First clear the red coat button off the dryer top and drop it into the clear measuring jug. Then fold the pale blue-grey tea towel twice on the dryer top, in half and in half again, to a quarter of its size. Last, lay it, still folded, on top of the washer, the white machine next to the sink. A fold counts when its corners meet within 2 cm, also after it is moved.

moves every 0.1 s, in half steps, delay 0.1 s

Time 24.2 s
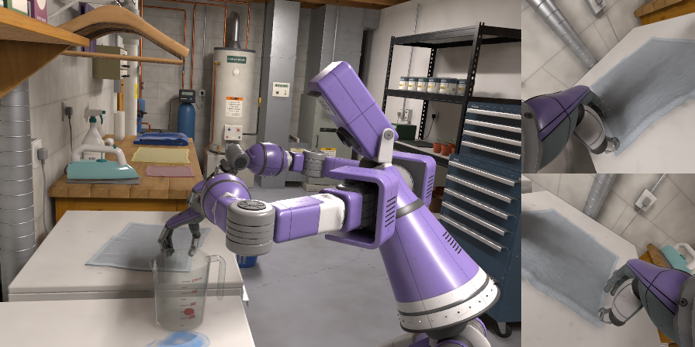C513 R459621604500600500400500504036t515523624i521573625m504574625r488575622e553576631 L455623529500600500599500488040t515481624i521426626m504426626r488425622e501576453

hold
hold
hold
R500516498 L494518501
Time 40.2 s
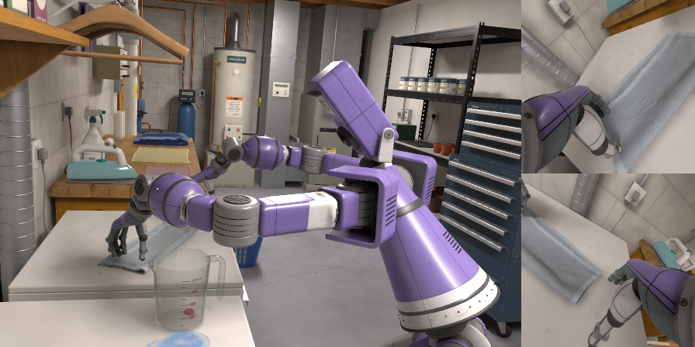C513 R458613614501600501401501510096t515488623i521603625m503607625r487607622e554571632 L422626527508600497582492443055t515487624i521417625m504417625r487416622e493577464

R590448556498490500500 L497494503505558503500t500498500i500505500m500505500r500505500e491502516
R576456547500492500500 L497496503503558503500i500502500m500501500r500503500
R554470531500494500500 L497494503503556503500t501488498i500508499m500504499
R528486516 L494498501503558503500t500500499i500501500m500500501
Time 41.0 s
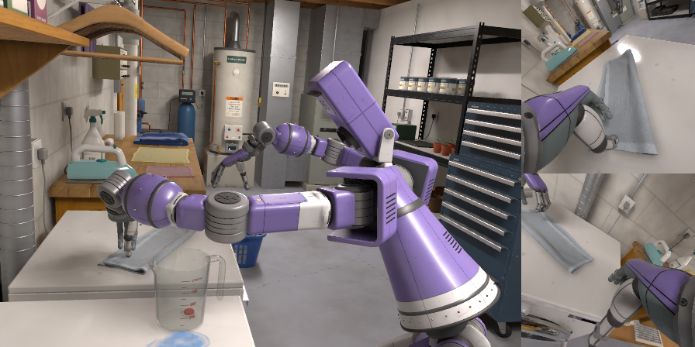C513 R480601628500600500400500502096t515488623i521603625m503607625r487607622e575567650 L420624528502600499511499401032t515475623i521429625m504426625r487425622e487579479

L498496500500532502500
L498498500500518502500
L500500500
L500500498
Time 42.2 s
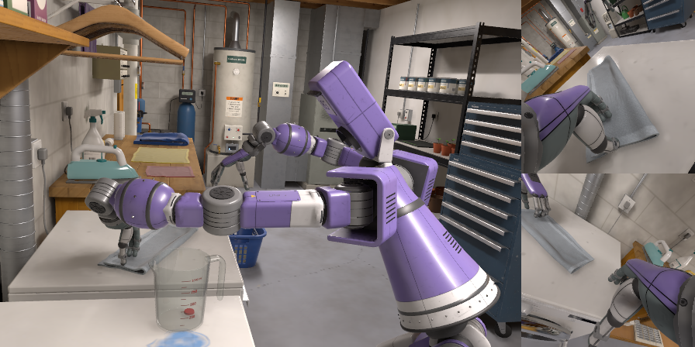C513 R480601628500600500400500502096t515488623i521603625m503607625r487607622e575567650 L420630528500600500486500401040t515481624i521426625m504425626r487425622e484581492

L500512500
L500508500
Lt501500500i500500501
R498502500
Lt501497500i500501501m500503500r500503500
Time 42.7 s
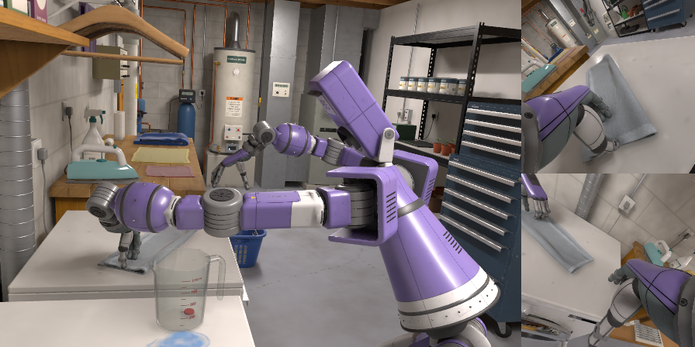C513 R480601628500600500400500502096t515488623i521603625m503607625r487607622e575567650 L420632528499600501486501401040t514481624i521426625m504426625r487425622e484582492

Lt501495500i500505500m500505500r500505500
Li500506500m500505500r500505500
Lt500495500i500507500m500505500r500505500
Lt500496500i500506500m500505500r500505500
Lt500496500i500507500m500505500r500505500
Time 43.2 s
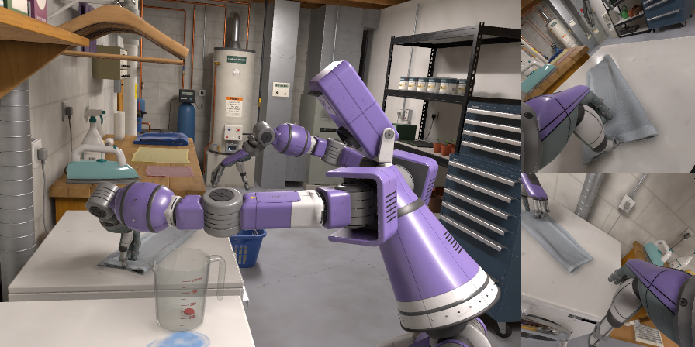C513 R480601628500600500400500502096t515488623i521603625m503607625r487607622e575567650 L420632528499600501486501401031t515477624i521431626m504430625r487430622e484582492

Lt500496500i500507499m500505500r500505500
Lt500495500i500507499m500505500r500505500
Lt500495500i500507499m500505500r500505500
Lt500495500i500505500m500504500r500506500
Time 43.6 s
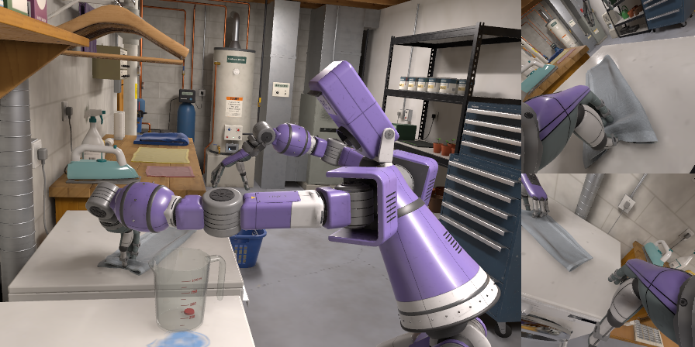C513 R480601628500600500400500502096t515488623i521603625m503607625r487607622e575567650 L420632528499600501486501401021t515474624i521438625m504437625r487436622e484582492

Lt500495500i500505500m500504500r500506500
Lt500494500i500505500m500504501r500506500
Lt500494500i500506500m500504501r500506500
Lt500493499i500506499m500505500r500506500
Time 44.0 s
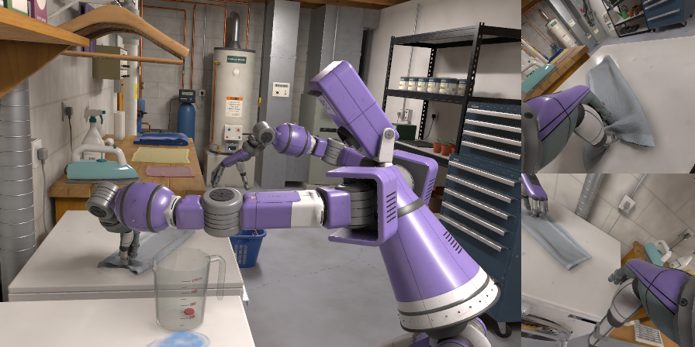C513 R480601628500600500400500502096t515488623i521603625m503607625r487607622e575567650 L420632528499600501486501401012t515470625i521443626m504442625r487443622e484582492

Lt500492499i500507499m500506499r500506500
Lt500497499i500508498m500506499r500506499
Li500502499m500506500
Lm500506500
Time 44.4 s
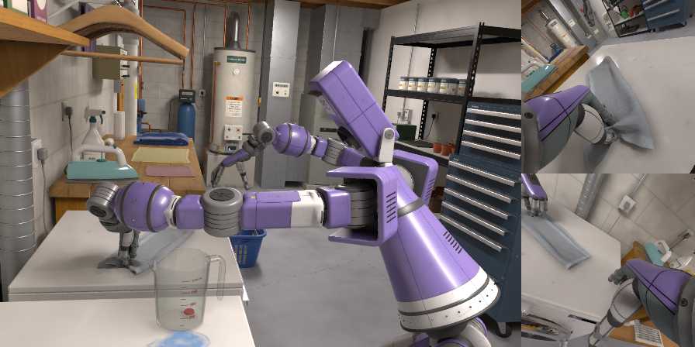C513 R480601628500600500400500502096t515488623i521603625m503607625r487607622e575567650 L420632528499600501486501401007t515469626i521447626m504446626r487450622e484582492

Lm500506499
Lt502481495i499510497m500504497
Lt504467488i498518493m501507495
Lt506457479i497524488m501511493
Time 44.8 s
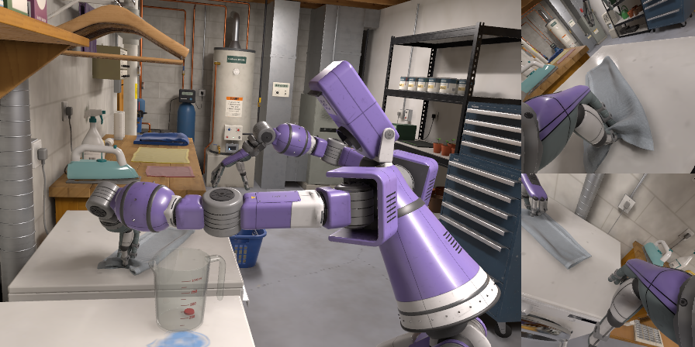C513 R480601628500600500400500502096t515488623i521603625m503607625r487607622e575567650 L420632528499600501486501401006t515469625i521447626m504449626r487452621e484582492

Li497524488
Lt505459479
Lt505459479i496525488m503511494
Lm503512494
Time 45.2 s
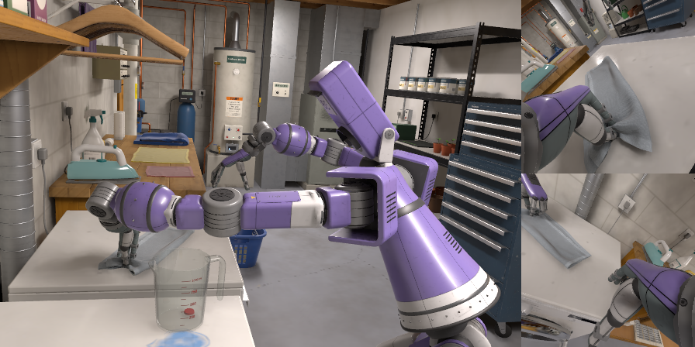C513 R480601628500600500400500502096t515488623i521603625m503607625r487607622e575567650 L420632528499600501486500401002t515466625i521448626m502450625r487452621e484582492

Lt506458478i497526487
Lm502513494
hold
L500508498
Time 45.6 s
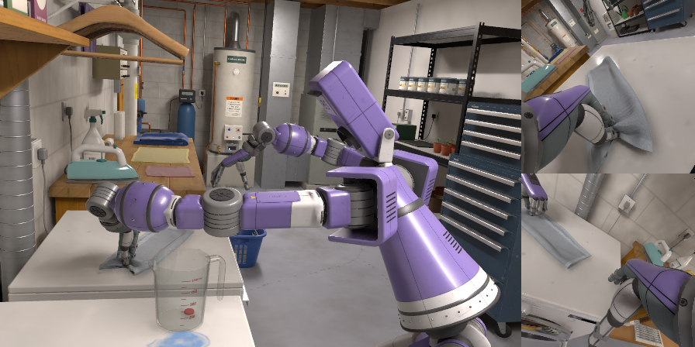C513 R480601628500600500400500502096t515488623i521603625m503607625r487607622e575567650 L419632528499600501486501401002t516467625i522449626m508450625r487452621e484582492

L501488506t505457478
L504464518
L506440529e497468495
L510428537
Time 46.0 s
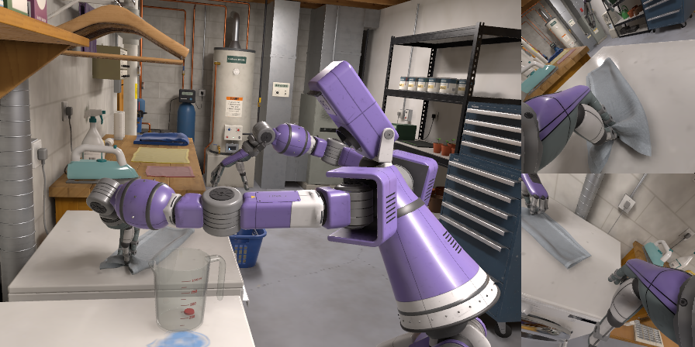C513 R480601628500600500400500502096t515488623i521603625m503607625r487607622e575567650 L420628530500600500486500401002t515467625i521449626m504450626r487452621e484581491

L512428546
L514430556
L517438568
L518452574
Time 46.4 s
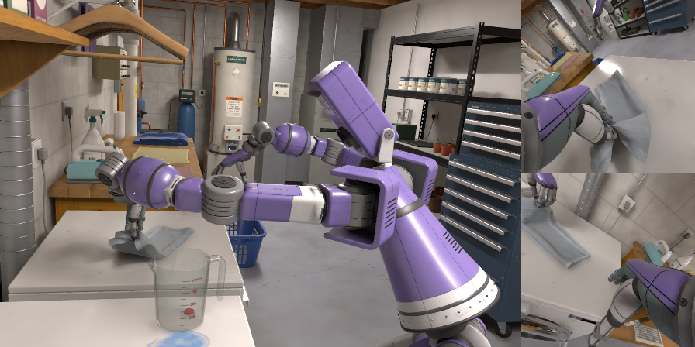C513 R480601628500600500400500502096t515488623i521603625m503607625r487607622e575567650 L422613539500600500486500401002t515467625i521449626m504450626r487452621e484574492

L520476582
L520504584
L520528584
L522544581e499518531
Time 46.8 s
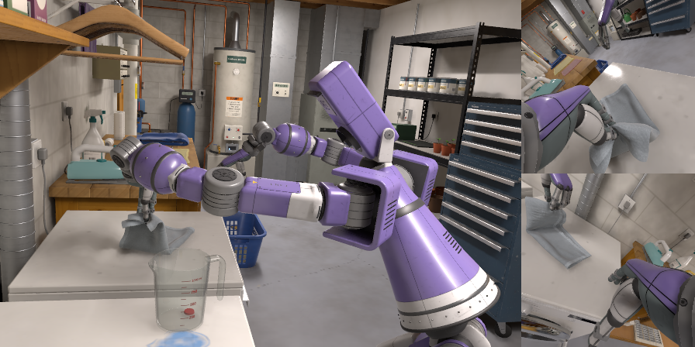C513 R480601628500600500400500502096t515488623i521603625m503607625r487607622e575567650 L426608556500600500486500401002t515467625i521449626m504450626r487452621e483572499

L521550579e497514535
L518548576e499518543
L516542566e501520541
L515536558
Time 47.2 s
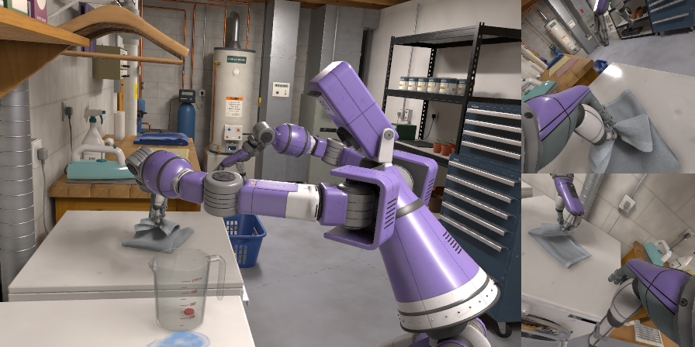C513 R480601628500600500400500502096t515488623i521603625m503607625r487607622e575568650 L431617573500600500486500401002t515467625i521449626m504450626r487452621e483575507

L513530548
L509526541
L508522537
L510522535
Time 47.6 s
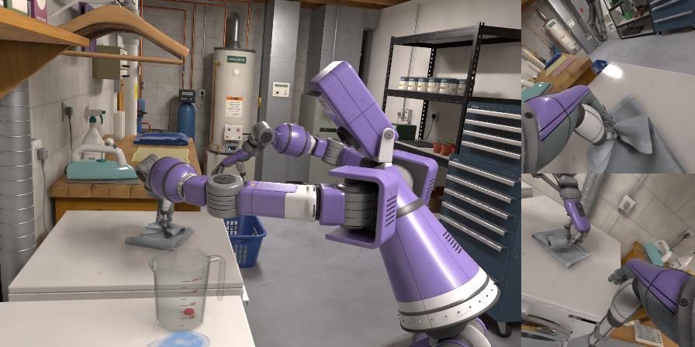C513 R480601628500600500400500502096t515488623i521603625m503607625r487607622e575567650 L433624584500600500486500401002t515467625i521449626m504450626r487452621e484579515

L505514522m501513493
hold
Lt505456478
hold
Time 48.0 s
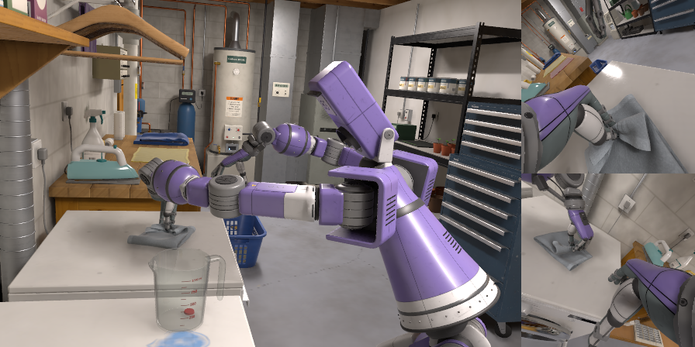C513 R480601628500600500400500502096t515488623i521603625m503607625r487607622e575567650 L434627589500600500486500401002t515467625i521449626m503451626r487452621e485580519

L500498500
L500486502
L501472506
L502478510500502500500
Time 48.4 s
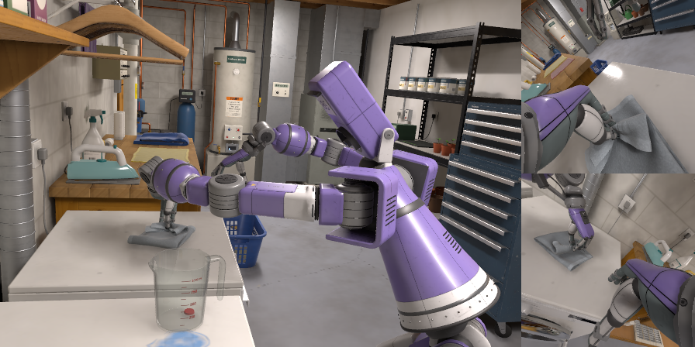C513 R480601628500600500400500502096t515488623i521603625m503607625r487607622e575567650 L434625589500600500486500401002t515467625i521449626m503451626r487452621e485579519

L505498513500504500500
L505514513500504500500
L503522512500504500500
L501518506
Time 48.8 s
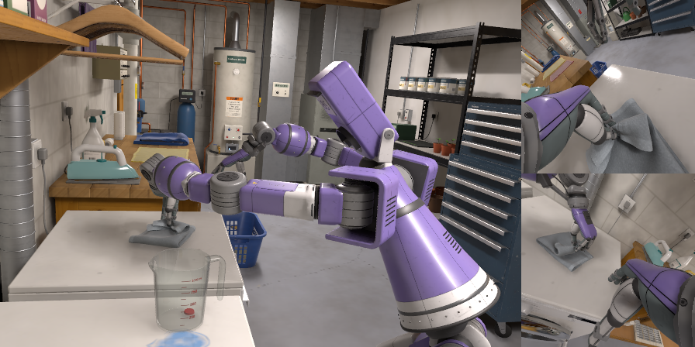C513 R480601628500600500400500502096t515488623i521603625m503607625r487607622e575567650 L435625592500600500484500401002t515467625i521449626m503451626r487452621e485578523

L500508502
L500502500
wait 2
Lt503469486i498515493m502503496r499493502
Lt501497498i500488502m500484501r499481502
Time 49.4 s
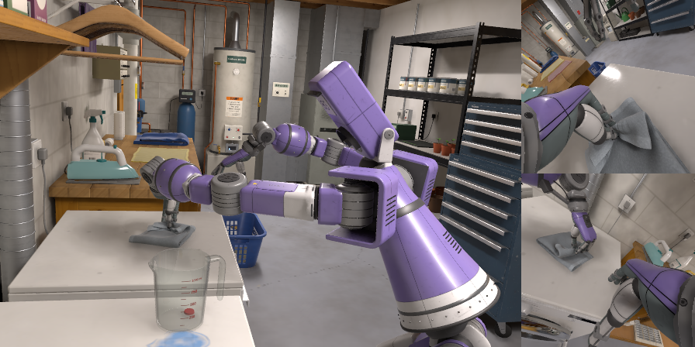C513 R480601628500600500400500502096t515488623i521603625m503607625r487607622e575567650 L435626592500600500483500401002t515467625i521449626m503451626r487452621e486580524

Lt500522500i501473501m500472501r499470501
Lt501530500i503472500m501468500r500473500
Lt500530499i501479498m502477498r502484499
Lt500512499i500487498r502489499
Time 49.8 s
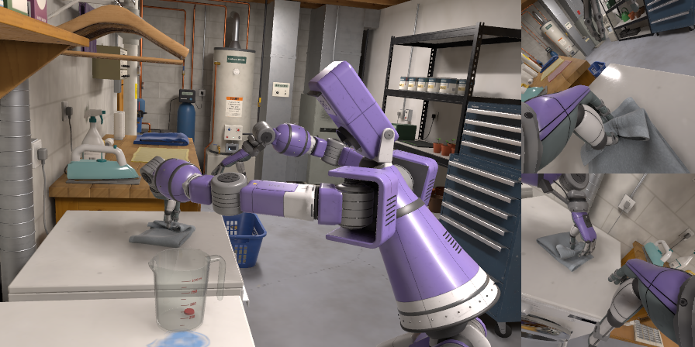C513 R480601628500600500400500502096t515488623i521603625m503607625r487607622e575567650 L435626592500600500483500401040t515481625i521426627m503425627r486425623e486580524

Lt500502499i500494498m500497499r501494499
L500500502t500498500i500497499
L503498512505500497500
L505496523511500496500
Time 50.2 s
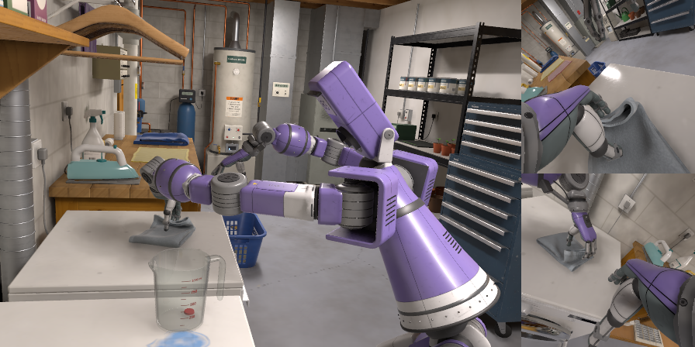C513 R480601628500600500400500502096t515488623i521603625m503607625r487607622e575567650 L435626592500600500483500401063t515493624i521414625m504414625r487415622e486580524

L506494529516500497500
L507488531518500496500
L509472531514500497500
L509454531510500498500
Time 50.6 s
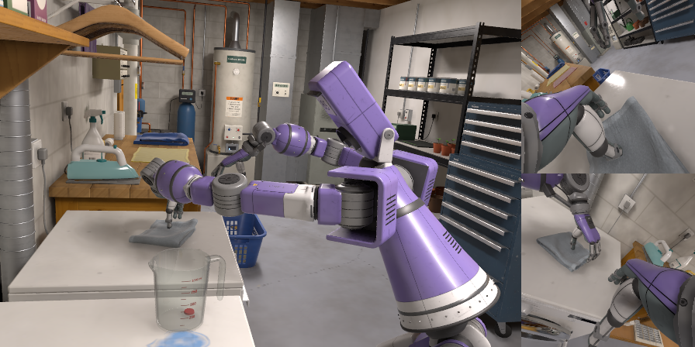C513 R480601628500600500400500502096t515488623i521603625m503607625r487607622e575567650 L437625598503599511483511402063t515492624i521414625m504414625r487414622e487581527

L506446525
L504450518502500500500
L504470509
L501488504
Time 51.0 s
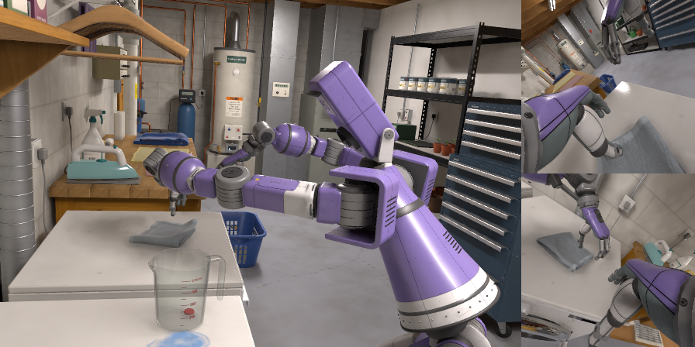C513 R480601628500600500400500502096t515488623i521603625m503607625r487607622e575567650 L438615604504599515483515403063t515492624i521414625m504414625r487414622e488576531

hold
hold
L497500495498484500500t500496500i500504500m500502500r500502500e483504448
L496498489496466499500t500491500i500506500m500508500r500508500
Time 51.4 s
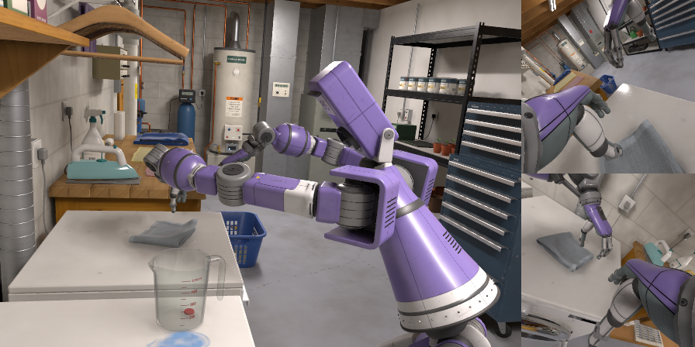C513 R480601628500600500400500502096t515488623i521603625m503607625r487607622e575567650 L438613604504599515483515403063t515492624i521414625m504414625r487414622e488575532

L498500480495448495500t500494500m500511500r500510500
R500500500500498500500 L498498480493436495500t500495500i500505500m500505500r500505500
L498498480493428497500t500496500i500505500m500504500r500504500
R500500500 L498498480493424497500
